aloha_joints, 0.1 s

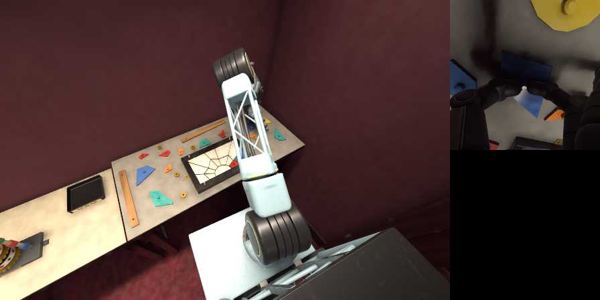R joints 7 60 -31 82 34 49 106, 755 -350 862, -3 -2 -100, -90 -43 3, 7, tips 0 -17 157, 30 118 163, 0 13 159, -30 113 166. Torso joints 561. Base. Head -24 52. Camera 9 173 1705, 57 -25 -79, -40 -92 0
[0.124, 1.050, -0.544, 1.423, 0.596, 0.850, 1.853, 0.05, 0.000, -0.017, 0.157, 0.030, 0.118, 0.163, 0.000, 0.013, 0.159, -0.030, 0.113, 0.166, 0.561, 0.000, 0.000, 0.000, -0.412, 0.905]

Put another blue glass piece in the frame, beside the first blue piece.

[0.115, 1.003, -0.531, 1.463, 0.563, 0.841, 1.768, 0.00, 0.000, -0.003, 0.150, 0.030, 0.110, 0.169, 0.000, -0.008, 0.147, -0.030, 0.110, 0.169, 0.561, 0.000, 0.000, 0.000, -0.413, 0.905]
